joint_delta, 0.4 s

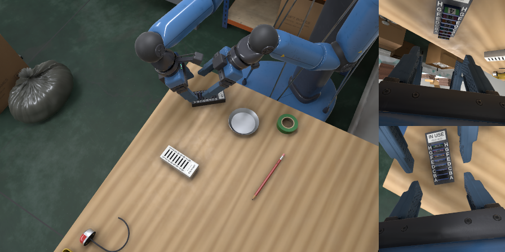R joints -29 58 37 17 -112 47, 558 118 88, -39 10 -91, 25 97 0, 72. L joints -10 -4 130 3 -83 -4, 511 129 96, 66 -17 -73, 24 97 0, 72. Torso joints 603. Camera 720 602 876, -12 -41 -90, -92 38 -5

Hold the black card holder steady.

R500499502500499500500 L500513516500472501500 T485
